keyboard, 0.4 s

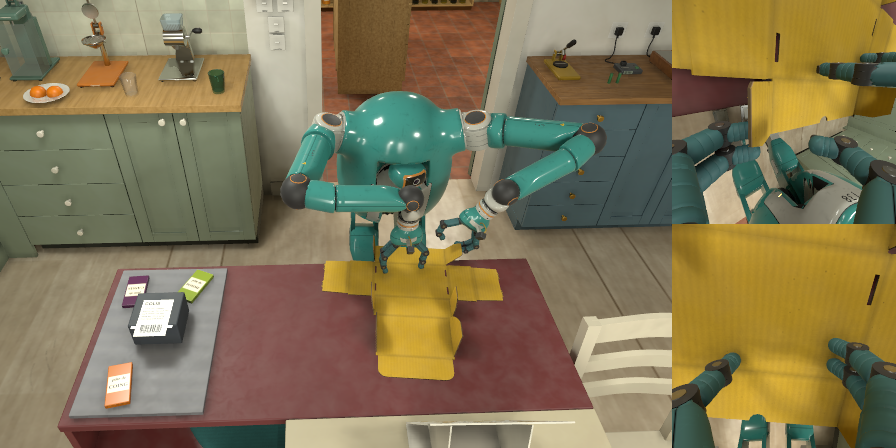R 200 1094 1111, -1 100 -6, -100 -1 -10, 90, tips 0 -54 146, 12 53 147, -12 53 146. L 340 1071 1180, -56 83 1, -83 -56 2, 45, tips 0 31 130, 12 -31 131, -12 -29 131. Base. Camera 1113, 0 64 76, 100 0 0

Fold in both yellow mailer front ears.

R> f1 middle 0 1 0 L> a29 r13 s1 e1 j4 x1
